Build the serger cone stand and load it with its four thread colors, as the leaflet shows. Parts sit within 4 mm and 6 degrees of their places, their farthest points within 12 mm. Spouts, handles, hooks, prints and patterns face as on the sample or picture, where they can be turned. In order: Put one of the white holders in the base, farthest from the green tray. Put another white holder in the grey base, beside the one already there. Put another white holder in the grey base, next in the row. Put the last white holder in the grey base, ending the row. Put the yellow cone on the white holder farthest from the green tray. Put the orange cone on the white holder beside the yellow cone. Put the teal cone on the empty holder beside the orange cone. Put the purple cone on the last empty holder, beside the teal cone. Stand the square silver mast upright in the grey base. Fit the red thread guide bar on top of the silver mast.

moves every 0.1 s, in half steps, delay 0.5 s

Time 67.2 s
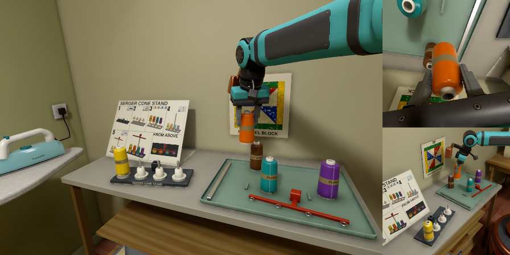C514 R541542421499595530400500494047

R354500509502480501500
R356498509502480501500
R356500509499480502500
R358502510499480502500
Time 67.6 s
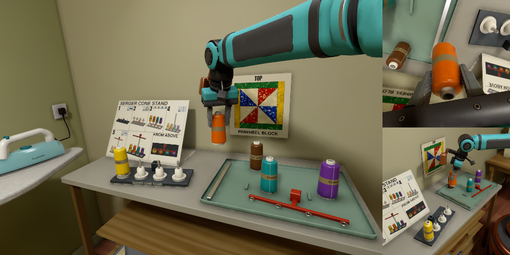C514 R520542423495595529401500484047

R358504510499482502500
R358508510499486502500
R362512509499488502500
R371520509
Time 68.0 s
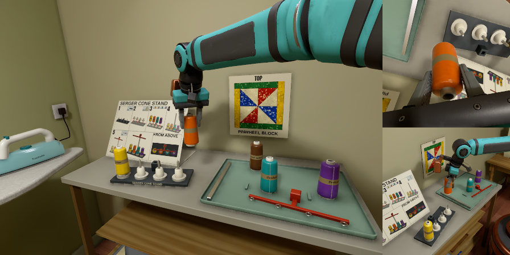C514 R495542425492595529404501472047

R390528506502494501500
R415536505
R448536502
R475530499499498502500
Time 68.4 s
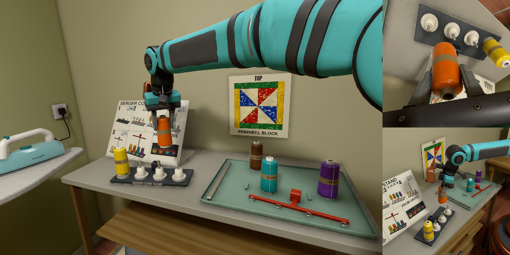C514 R469543427489595528407500462047

R492520498
hold
hold
hold
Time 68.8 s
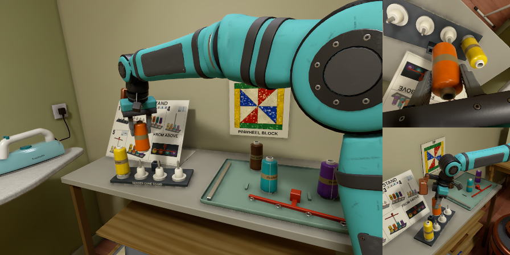C514 R452547429488595528409501459047

hold
hold
hold
hold
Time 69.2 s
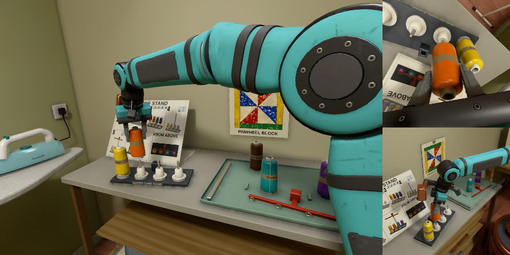C514 R448552429487595527409500458047

R503494497
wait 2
R502510499
R502526499
R502542499
R502548499
R502546499
R503542497
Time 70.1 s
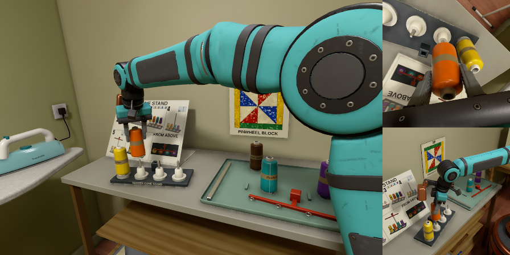C514 R448552429487595527409500458047

R503538497
R503536497
R502532499
R501528498
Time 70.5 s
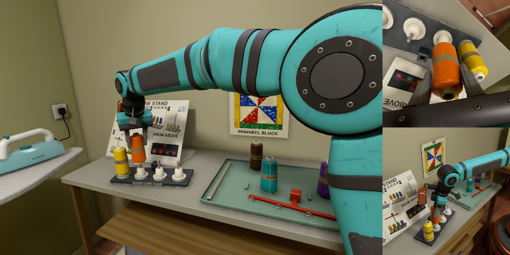C514 R449560429487595527409500458047

R501522498
R501514498
R502506499
hold
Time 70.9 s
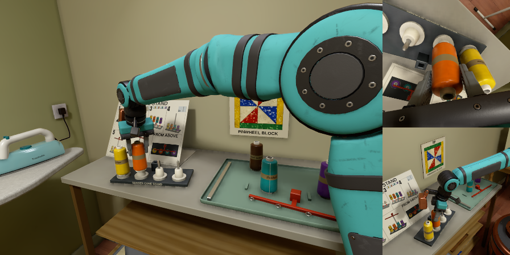C514 R449566429487595527409500458047

hold
hold
R501498496500500500511
hold
